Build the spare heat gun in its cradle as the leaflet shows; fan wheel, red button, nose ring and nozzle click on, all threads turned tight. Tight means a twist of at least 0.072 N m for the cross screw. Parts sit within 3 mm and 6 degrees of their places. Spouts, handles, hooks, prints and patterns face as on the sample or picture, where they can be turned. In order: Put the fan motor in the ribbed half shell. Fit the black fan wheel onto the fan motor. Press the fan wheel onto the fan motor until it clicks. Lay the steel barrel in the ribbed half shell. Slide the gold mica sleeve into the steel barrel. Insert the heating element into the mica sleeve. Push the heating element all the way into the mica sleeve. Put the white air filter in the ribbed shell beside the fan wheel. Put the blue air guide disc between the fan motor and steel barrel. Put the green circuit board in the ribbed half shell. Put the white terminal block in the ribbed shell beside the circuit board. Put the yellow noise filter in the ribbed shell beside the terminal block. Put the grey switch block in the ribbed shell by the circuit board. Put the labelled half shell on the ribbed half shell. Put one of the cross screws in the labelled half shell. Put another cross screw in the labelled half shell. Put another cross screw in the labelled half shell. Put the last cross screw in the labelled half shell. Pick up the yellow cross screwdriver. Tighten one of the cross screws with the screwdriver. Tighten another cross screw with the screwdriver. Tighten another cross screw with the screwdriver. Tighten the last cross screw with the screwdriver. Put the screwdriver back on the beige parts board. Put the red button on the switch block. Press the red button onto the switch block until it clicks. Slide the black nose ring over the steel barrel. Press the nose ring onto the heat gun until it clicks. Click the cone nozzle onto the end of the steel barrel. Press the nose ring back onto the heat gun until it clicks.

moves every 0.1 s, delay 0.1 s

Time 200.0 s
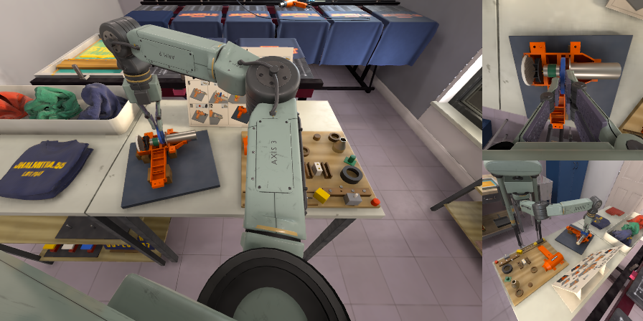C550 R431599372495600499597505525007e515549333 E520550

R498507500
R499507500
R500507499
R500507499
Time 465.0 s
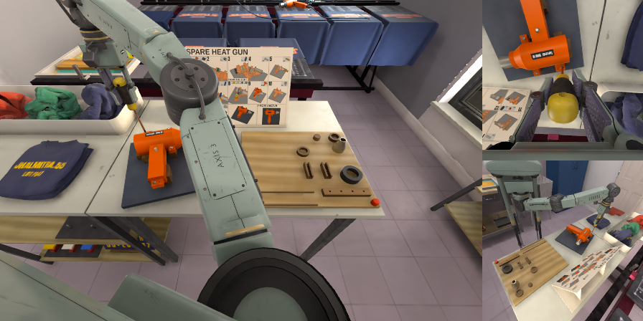C550 R413579379499600493400499496030e478548328 E520550

R498502500499526500500
R498502500499540500500
R498502500500551500500
R498502500500557500500
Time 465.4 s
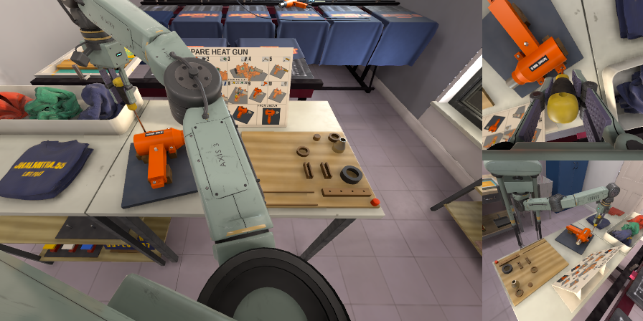C550 R413579380497600494406500533030e480548328 E520550

R499502501499558501500
R499502502499558501500
R499502502499559500500
R499502502500558500500
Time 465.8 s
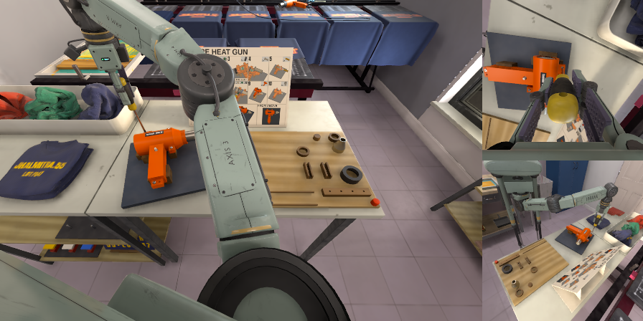C550 R412579380493600499473499596030e485547330 E520550

R500502501500558500500
R500502502500559500500
R501502502499559500500
R501502501499558500500
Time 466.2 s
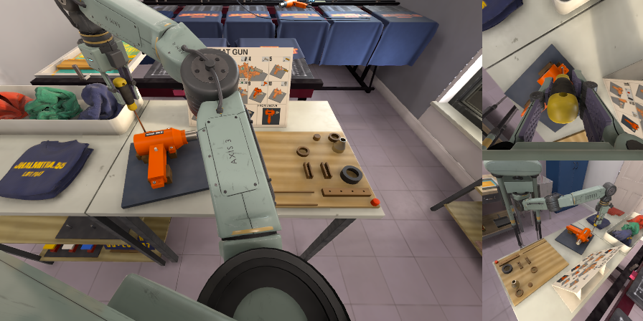C550 R412579381494600504548499588030e487545329 E520550

R501502500500557500500
R501502500500557500500
R502502500499558500500
R502502500499559500500
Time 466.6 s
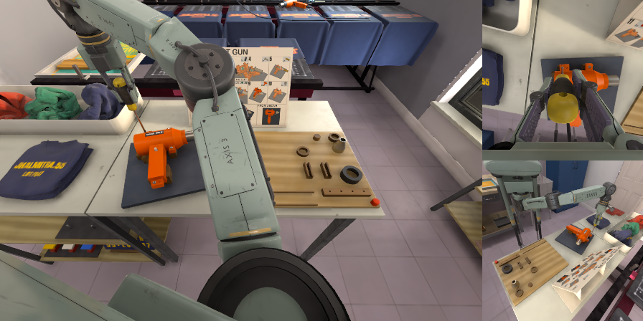C550 R413579381498600508598500522030e486542328 E520550

R501502499499558499500
R501502498500558499500
R501502498500558500500
R501502498499558500500
